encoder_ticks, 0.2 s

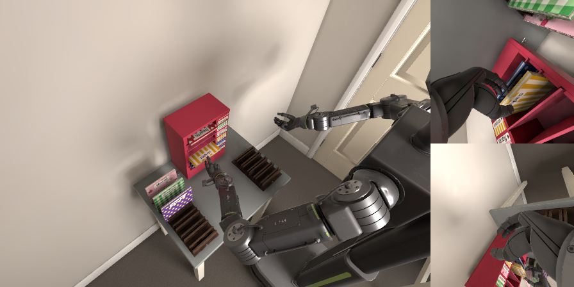R joints 26 57 -65 113 -12 -32 -112, 525 -179 232, 89 42 14, 16 0 -99, 29, tips 13 18 105, 20 61 106, 5 60 105, -8 33 55, -18 32 50. L joints 35 48 -74 84 -29 -15 -85, 593 221 155, 92 -36 13, -12 7 99, 30, tips 13 -18 104, 21 -60 105, 5 -60 105, -8 -33 54, -18 -32 49. Torso joints 853. Base. Camera 147 619 1076, 43 -42 -80, -67 -75 4
2349,2694,1308,3328,1915,1688,771,29,13,18,105,20,61,106,5,60,105,-8,33,55,-18,32,50,2449,2592,1204,2999,1714,1876,1076,30,13,-18,104,21,-60,105,5,-60,105,-8,-33,54,-18,-32,49,853,0,0,2048

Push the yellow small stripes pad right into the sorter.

2350,2693,1307,3328,1916,1688,770,29,13,19,104,20,61,105,5,60,105,-8,33,55,-18,32,50,2453,2608,1178,3078,1725,1768,1038,29,13,-19,104,21,-60,105,5,-60,105,-9,-33,55,-17,-33,49,853,0,0,2048
